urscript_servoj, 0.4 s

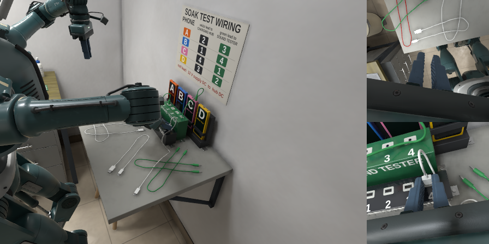R joints 96 16 -122 98 -148 64 -69, 579 -47 81, 79 0 -61, 0 -100 0, 15. L joints 113 62 -77 124 -64 107 -138, 326 233 312, 7 -3 -100, -43 -90 0, 13. Torso joints 413. Base. Camera 192 -689 606, 49 68 -55, 85 -51 14
servoj([1.6813, 0.2765, -2.1362, 1.7186, -2.5830, 1.1247, -1.2045]) # right
rq_move(221) # right
servoj([1.9804, 1.0834, -1.3498, 2.1728, -1.1128, 1.8643, -2.4046]) # left
rq_move(225) # left
set_torso([0.413])
set_base([0.000, 0.000, 0.0000])

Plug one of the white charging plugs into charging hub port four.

servoj([1.6925, 0.2785, -2.1335, 1.7165, -2.5372, 1.1114, -1.2326]) # right
rq_move(255) # right
servoj([1.9827, 1.0816, -1.3486, 2.1703, -1.1103, 1.8668, -2.4040]) # left
set_torso([0.412])
set_base([0.000, 0.000, 0.0001])
